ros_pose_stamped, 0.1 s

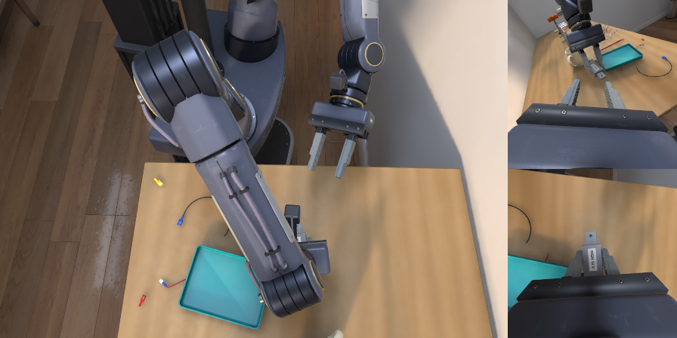R 293 -442 931, 4 44 -90, 95 27 18, 35. L 315 -300 1002, -10 -93 -36, -89 25 -39, 47. Camera 253 -595 1661, -10 37 -92, 97 22 -2
right_pose: {position: {x: 0.2930, y: -0.4421, z: 0.9305}, orientation: {x: -0.572, y: -0.788, z: -0.197, w: 0.117}}
right_gripper: {position: 0.0351}
left_pose: {position: {x: 0.3154, y: -0.3000, z: 1.0022}, orientation: {x: 0.406, y: -0.719, z: 0.458, w: 0.329}}
left_gripper: {position: 0.0470}

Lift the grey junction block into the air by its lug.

right_pose: {position: {x: 0.2884, y: -0.4493, z: 0.9362}, orientation: {x: -0.625, y: -0.744, z: -0.225, w: 0.075}}
right_gripper: {position: 0.0000}
left_pose: {position: {x: 0.3097, y: -0.3232, z: 0.9964}, orientation: {x: 0.388, y: -0.738, z: 0.449, w: 0.320}}
left_gripper: {position: 0.0440}
